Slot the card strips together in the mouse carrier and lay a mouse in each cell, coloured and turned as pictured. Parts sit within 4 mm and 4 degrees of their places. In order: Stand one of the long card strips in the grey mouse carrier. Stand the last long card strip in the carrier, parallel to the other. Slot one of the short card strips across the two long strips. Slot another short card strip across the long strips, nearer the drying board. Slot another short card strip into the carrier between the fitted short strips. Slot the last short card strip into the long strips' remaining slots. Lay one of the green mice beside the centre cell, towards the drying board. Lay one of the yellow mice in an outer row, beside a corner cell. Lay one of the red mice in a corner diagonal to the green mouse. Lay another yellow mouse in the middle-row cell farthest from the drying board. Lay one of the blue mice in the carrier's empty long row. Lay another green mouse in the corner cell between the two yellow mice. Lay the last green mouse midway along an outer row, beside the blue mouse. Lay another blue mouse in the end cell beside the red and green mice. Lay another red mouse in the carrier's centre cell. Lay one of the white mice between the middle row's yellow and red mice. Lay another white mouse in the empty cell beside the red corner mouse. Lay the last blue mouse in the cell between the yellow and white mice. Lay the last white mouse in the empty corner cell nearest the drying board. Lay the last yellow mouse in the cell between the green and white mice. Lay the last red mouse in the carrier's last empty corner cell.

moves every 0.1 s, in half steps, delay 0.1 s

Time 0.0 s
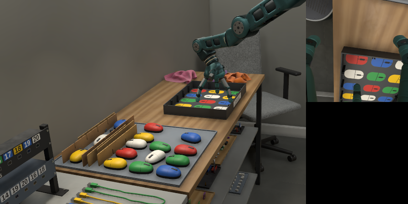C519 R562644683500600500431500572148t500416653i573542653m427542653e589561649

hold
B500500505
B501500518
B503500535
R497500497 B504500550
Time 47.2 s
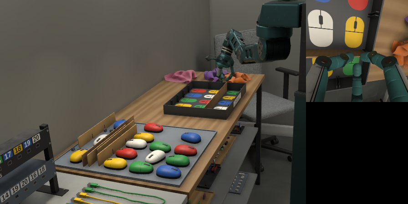C519 R585652783498594533567476570017t500484652i514508652m485508652e604603711

R397490506530424482500
R404490502530424482500
R412492495529424480500
R416492487526424477500
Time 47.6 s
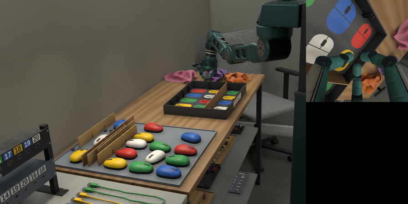C519 R562650785486586550515452586017t500484652i514508652m485508652e589602708

R421496477519424475500
R422498468515424474500
R426500459512422471500
R430500451507422468500
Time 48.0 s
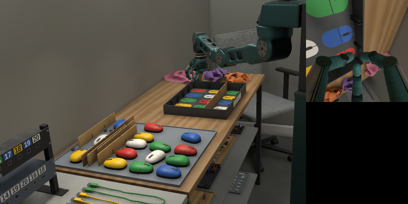C519 R544649780472581551458442570017t500484652i514508652m485508652e578604704

R430500441502424468500
R428500433500424466500
R427500423499424465500
R426498415497424465500
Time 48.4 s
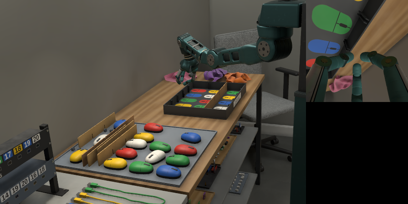C519 R528649767467588534415456530017t500484652i514508652m485508652e567603698

R422498403495424466500
R418496396496424468500
R413494387497422472500
R411494382498422473500
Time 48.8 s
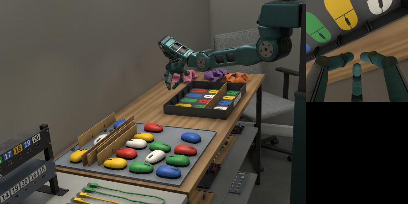C519 R509648743478597513406483470017t500484652i514508652m485508652e550603684

R410492378499424477500
R409492376501426483500
R409492376503428489500
R409492376503428491500
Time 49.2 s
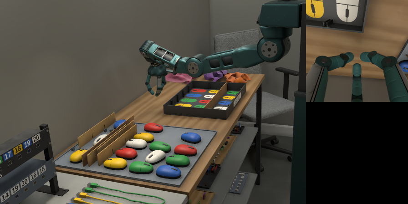C519 R492647720488599504431495427017t500484652i514508652m485508652e541605671

R411496373506428494500
R414500377507430496500
R425504392506438498500
R440508412504450501500
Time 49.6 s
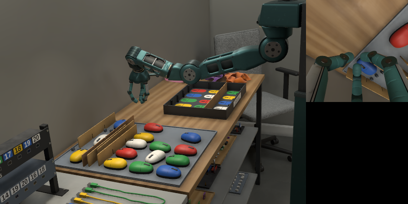C519 R470646689493600504485503401017t500484652i514508652m485508652e532606650

R459516438503464503500
R472522459503476503500
R485528480501488502500
R494530494
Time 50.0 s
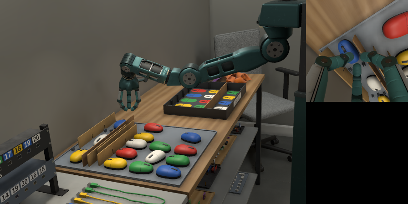C519 R462649677491599505508506401017t500484652i514508652m485508652e532608644

R500520500
hold
hold
hold
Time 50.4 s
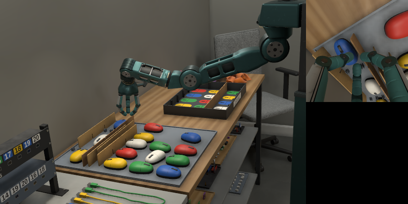C519 R461654676490599504510505401017t500484652i514508652m485508652e532609644

R500506500
R500514500
R500522500
R500526500
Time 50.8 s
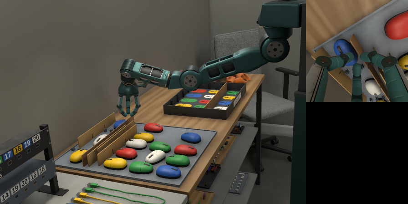C519 R461655676491599504510505401017t500484652i514508652m485508652e532610644

R500524500
R500520500
R500514500
R500508500
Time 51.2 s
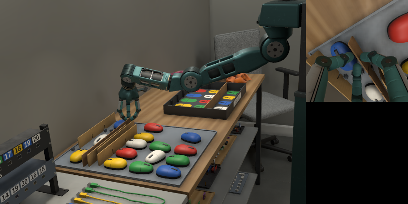C519 R461660676491599504510505401017t500484652i514508652m485508652e533611644

R500504500
hold
hold
Rt500505500i497498500m504498500
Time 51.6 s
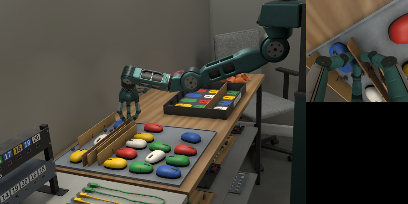C519 R461661676490599504510505401017t500484652i514508652m485508652e533611644

hold
Rt500505500i496498500m504498500
Rt500505500i496498500m504498500
Rt500505500i496498500m504498500
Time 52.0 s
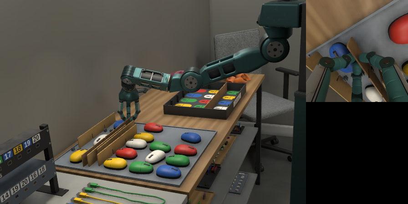C519 R461661676490599504510505401008t500489653i511506652m489506652e533611644

Rt500505500i501500500m504498500
Rt500505500m505497500
hold
Rt500506496i492495496m506497496
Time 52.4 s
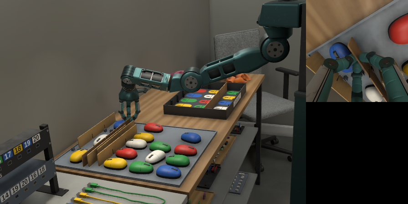C519 R461661676490599504510505401004t500492654i512507653m492504653e533611644

Rt500513492i482489490m515491489
Rt500520486i474485482m524486480
Rt500521486i473485481m525486480
R500498500
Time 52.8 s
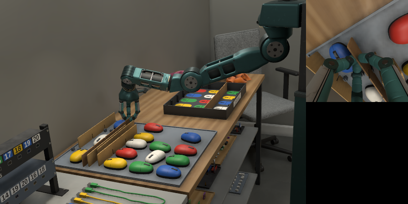C519 R461661676491599504510505401000t500494652i509505652m494503652e533611644

R500494500i474485481
R500490500
R500488500
R502490506
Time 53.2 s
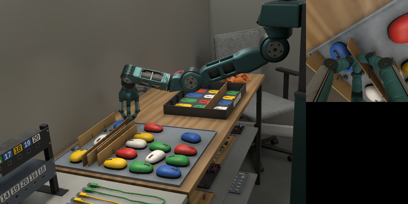C519 R461660676491599504510505401000t500494652i509505652m494503652e533611644

R506496513
R513500527
R520500544
R525500559
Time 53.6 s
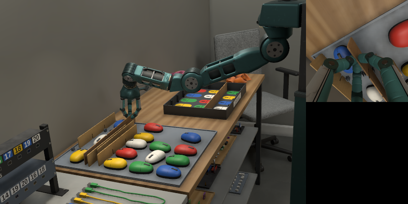C519 R463659680490599504510505401000t500494652i509505652m494503652e534612645

R531500570
R533500577
R536500579502502499500
R536500579504502499500
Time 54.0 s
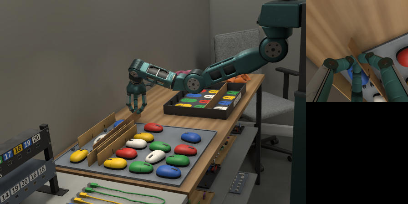C519 R470659696491599504510505401000t500494652i509505652m494503652e538616653

R535500577
R534500571
R529500562
R520500550
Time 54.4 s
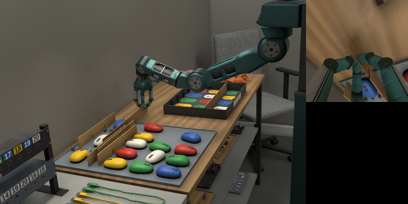C519 R478659712491599506509506401000t500494652i509505652m494503652e542617662

R515502533
R508502518
hold
hold
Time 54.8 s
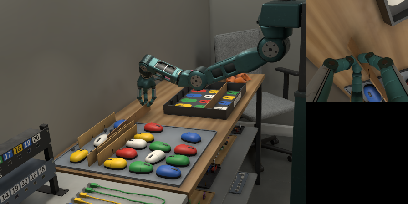C519 R480660719491599506509506401000t500494652i509505652m494503652e544617666

R500500500
hold
Rt500518488i477487483m521488483
Rt500507494i487493492m510494492
Rt500494499i500500499m497502499
Rt500490501i505503501m492505501
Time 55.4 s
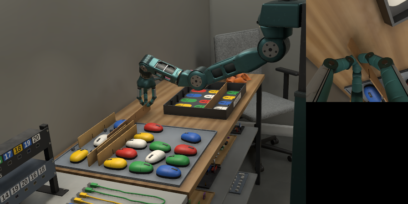C519 R480660719491599506509507401000t500494652i509505652m494503651e544617666

Rt500489502i505503501
Ri505503501m493504502
Rt500498500i502501500m497502501
hold
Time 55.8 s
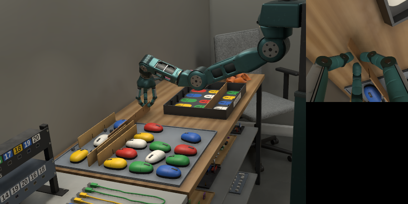C519 R480660719491599506509507401018t500482653i515509653m486508652e544617666

R498500494i499499500
R494500487t500501500
R488500475
R483500459
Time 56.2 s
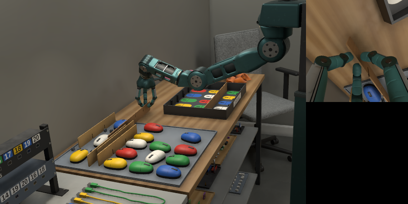C519 R479660717491599506509507401017t500483652i514508653m485508653e543617665

R476502445498498501500
R470502434
R468502426
R467502423
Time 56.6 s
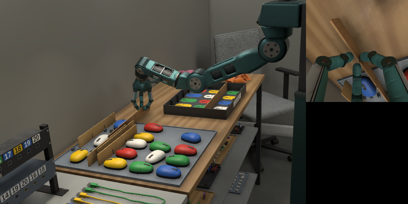C519 R474660704491599505510506401017t500484653i514508653m485508653e540618657

R467500423
R468500426
R468500433
R473500442498500501500
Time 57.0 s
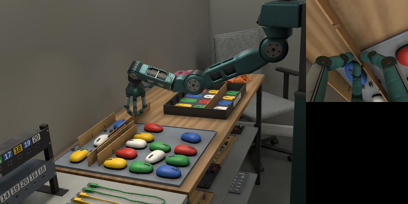C519 R466660688491599505510506401017t500484653i514508653m485508653e536615649

R481500454
R488500468
R492500482
hold
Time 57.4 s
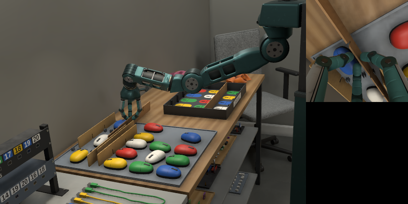C519 R463660679490599505510506401017t500484652i514508653m485508653e534613645

hold
hold
Rt500505500i495497500m505497500
hold
Rt500505500i495497500
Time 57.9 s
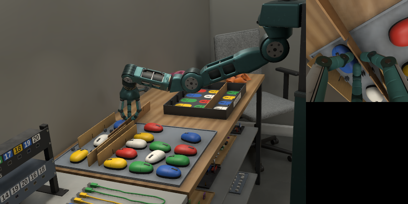C519 R462660678490599504510505401015t500485653i513508653m486508653e534612645

Rt500505500i495497500m505497500
Rt500505500i499500500m505497500
Rt500506499m501499499
Rt500505497i492496496m506496496
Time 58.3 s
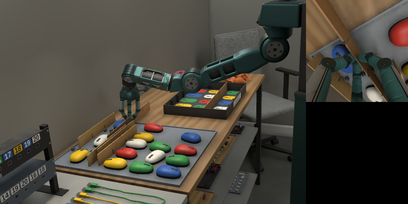C519 R462660678490599504510505401005t500490653i510506654m491505654e534612645

Rt500512493i481489489m515491490
Rt500518488i473484480m524486482
R500500500t500520487i471483478m525485480
R500496500
